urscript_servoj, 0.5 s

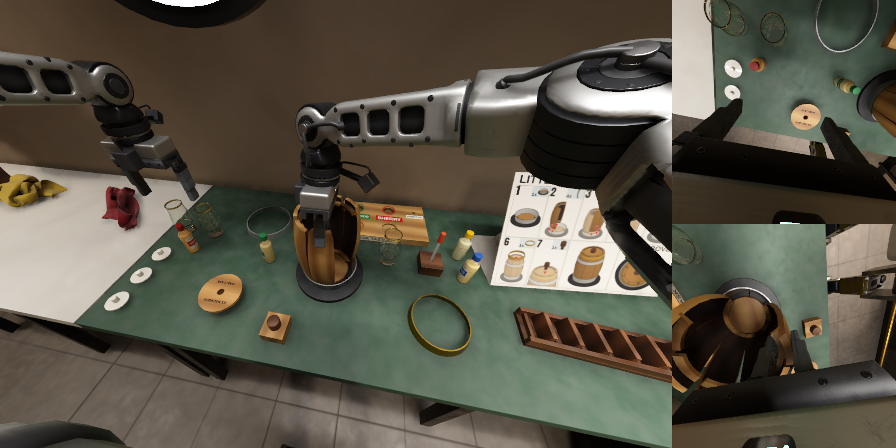R joints 104 -8 -111 64 -57 80 155, 421 91 216, -19 0 -98, -98 0 19, 20. L joints -48 123 31 78 117 -75 7, 470 451 253, 0 0 -100, 0 -100 0, 110. Torso joints 469. Base. Camera 122 13 546, 72 12 -69, 16 -99 0
servoj([1.8088, -0.1443, -1.9429, 1.1217, -0.9876, 1.4004, 2.7010]) # right
rq_move(208) # right
servoj([-0.8292, 2.1550, 0.5449, 1.3662, 2.0357, -1.3118, 0.1158]) # left
rq_move(0) # left
set_torso([0.469])
set_base([0.000, 0.000, 0.0000])

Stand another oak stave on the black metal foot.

servoj([1.7921, -0.1463, -1.9559, 1.1258, -1.0014, 1.3784, 2.7038]) # right
rq_move(255) # right
set_base([0.000, 0.000, 0.0002])
